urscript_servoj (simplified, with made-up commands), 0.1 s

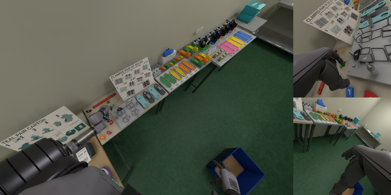R joints -51 59 133 2 -44 57, 296 -373 259, 0 0 -100, 100 0 0, 96, tips 15 -12 123, 26 105 124, 5 106 125, -16 106 122, -40 102 103. L joints -35 27 94 -11 -31 50, 263 474 76, -2 9 -100, -93 -36 -1, 25, tips 15 -19 124, 23 -74 126, 5 -44 74, -11 -40 66, -27 -38 59. Torso joints 665. Base. Head 32 64. Camera 213 33 957, 37 23 -90, 53 -85 0
right: servoj([-0.8947, 1.0237, 2.3300, 0.0367, -0.7755, 0.9969])
right: rq_move(0)
right: set_thumb([0.015, -0.012, 0.123])
right: set_index([0.026, 0.105, 0.124])
right: set_middle([0.005, 0.106, 0.125])
right: set_ring([-0.016, 0.106, 0.122])
right: set_little([-0.040, 0.102, 0.103])
left: servoj([-0.6046, 0.4780, 1.6485, -0.1956, -0.5364, 0.8674])
left: rq_move(189)
left: set_thumb([0.015, -0.019, 0.124])
left: set_index([0.023, -0.074, 0.126])
left: set_middle([0.005, -0.044, 0.074])
left: set_ring([-0.011, -0.040, 0.066])
left: set_little([-0.027, -0.038, 0.059])
set_torso([0.665])
set_base([0.000, 0.000, 0.0000])
set_head([0.5571, 1.1156])

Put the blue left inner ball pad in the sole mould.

right: servoj([-0.8950, 1.0262, 2.3296, 0.0364, -0.7746, 0.9998])
left: servoj([-0.5638, 0.3882, 1.6298, -0.4119, -0.7931, 1.2659])
left: set_ring([-0.011, -0.041, 0.065])
left: set_little([-0.027, -0.037, 0.059])
set_base([0.000, 0.000, -0.0001])
